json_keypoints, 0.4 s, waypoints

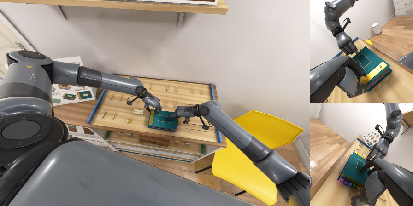R 456 -12 59, 0 15 -99, -1 99 15, 47, tips 17 3 123, 27 89 125, 6 44 75, -13 40 67. L 459 154 70, -1 1 -100, -9 100 2, 24, tips 16 -27 123, 25 -67 125, 6 -66 125, -13 -40 66. Base. Head 19 56. Camera 116 23 705, 53 18 -83, 32 -95 0
{"right": {"points": [456.4, -29.9, 177.3, 456.5, -44.4, 53.6, 455.8, 21.4, 63.8], "thumb": [16.7, 3.2, 122.9], "index": [27.4, 89.1, 124.9], "middle": [5.6, 43.5, 74.5], "ring": [-13.1, 40.3, 66.7]}, "left": {"points": [460.4, 152.2, 190.0, 457.5, 175.6, 70.3, 461.3, 132.1, 69.7], "thumb": [16.4, -26.6, 123.2], "index": [25.3, -67.0, 124.8], "middle": [5.6, -66.5, 124.5], "ring": [-13.1, -40.2, 65.8]}, "base": [0.0, 0.0, 0.000], "head": [0.324, 0.980]}

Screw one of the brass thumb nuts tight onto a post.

{"right": {"points": [456.0, -29.6, 172.2, 456.3, -45.1, 48.9, 455.5, 18.7, 57.7], "thumb": [17.0, 3.6, 122.3], "index": [27.4, 85.1, 124.9], "middle": [5.6, 43.3, 74.8], "ring": [-13.1, 40.6, 66.7]}, "left": {"points": [458.6, 151.2, 188.9, 446.8, 170.6, 69.1, 468.2, 132.4, 68.8], "thumb": [16.4, -26.4, 123.2], "index": [25.1, -67.1, 124.8], "middle": [5.6, -65.9, 124.5], "ring": [-13.2, -40.2, 66.1]}, "head": [0.327, 0.979]}
